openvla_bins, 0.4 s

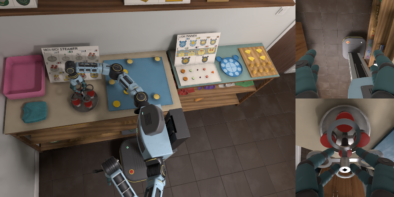R -504 -70 1546, 4 62 79, 78 -51 36, 43, tips 19 -29 131, 19 30 131, -19 17 130, -19 -17 130. L -208 412 1180, -14 43 89, -21 -89 40, 112, tips 19 66 131, 19 -66 131, -19 -66 131, -19 66 131. Base. Camera 1607, 14 -43 -89

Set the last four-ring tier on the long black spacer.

125 137 146 128 128 128 97 128 128 128 128 128 128 128 128 128 128 128 128 128 128 128 128 128 128 255 128 128 128 128 128 128 128 128 128 128 128 128 128 128 128
